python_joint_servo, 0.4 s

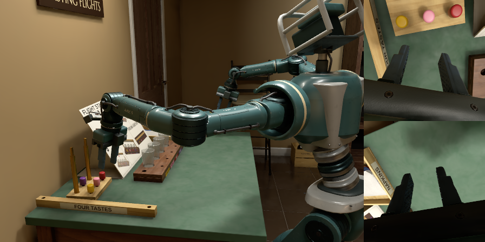R joints 111 27 -118 69 -65 63 -90, 623 -160 138, 24 18 -95, -78 -54 -30, 35. L joints 97 87 -91 81 85 -84 14, 423 604 116, 19 9 -98, 33 -94 -2, 45. Torso joints 360. Base. Camera -460 1009 488, 75 -62 -25, -64 -77 -3
right.servo_j([1.935, 0.473, -2.064, 1.201, -1.136, 1.097, -1.571])
right.gripper.move(0.035)
left.servo_j([1.694, 1.513, -1.594, 1.421, 1.489, -1.470, 0.246])
left.gripper.move(0.045)
torso.move(0.360)
base.move(0.000, 0.000, 0.000)

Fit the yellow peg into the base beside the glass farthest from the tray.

left.servo_j([1.629, 1.471, -1.614, 1.267, 1.471, -1.356, 0.435])
